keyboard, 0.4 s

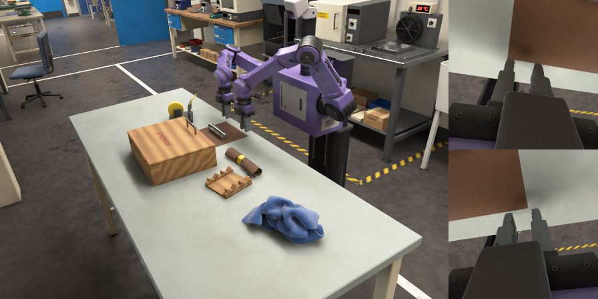R -44 725 1669, 0 100 0, -51 0 86, 24. L 44 729 1515, 0 100 0, -50 0 87, 26. Base. Camera 1644, -4 48 87, 100 8 0

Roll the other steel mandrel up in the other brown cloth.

R> d3 f18 s5 L> a1 f15
